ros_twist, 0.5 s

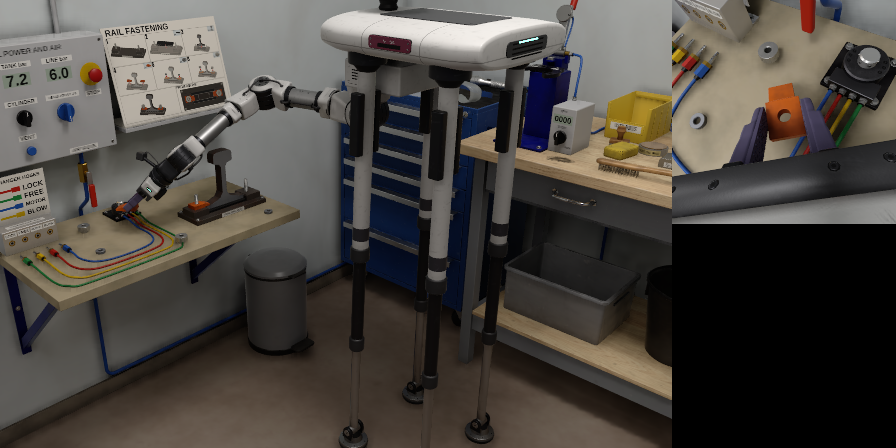R 707 548 86, 56 51 -66, 68 -73 1, 36. Base. Camera -1085 1505 880, 63 -66 -41, -72 -69 0

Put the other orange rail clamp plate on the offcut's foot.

twist: {linear: {x: -0.019, y: -0.175, z: 0.152}, angular: {x: -0.02, y: 0.02, z: 0.27}}
gripper: {position: 0.000}
cmd_vel: {linear: {x: 0.000, y: 0.000}, angular: {z: 0.000}}
